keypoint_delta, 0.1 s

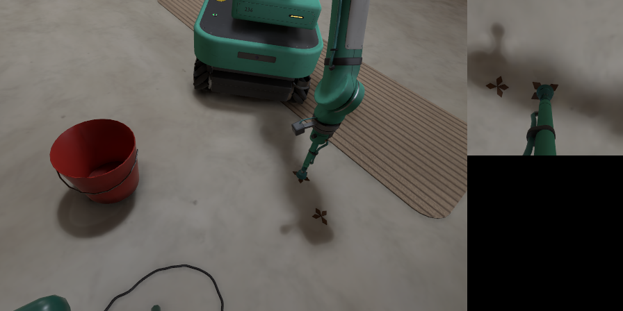R 279 628 431, 2 100 -9, -58 8 81, 0. Camera 685, 8 78 62, 99 -10 0

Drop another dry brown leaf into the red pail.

R465468511501494476503498476
